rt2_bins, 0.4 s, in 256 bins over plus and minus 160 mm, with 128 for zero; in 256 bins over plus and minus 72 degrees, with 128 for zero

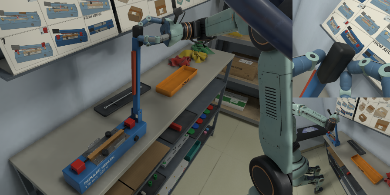R 479 -72 1252, 61 79 1, 79 -61 -1, 29, tips 0 -35 147, 9 14 140, -10 14 140. Base. Camera 51 494 1489, 47 -68 -57, -82 -58 1

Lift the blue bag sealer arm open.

0 128 94 123 142 128 127 229 128 128 128 128 128 128 128 128 128 128 128 128
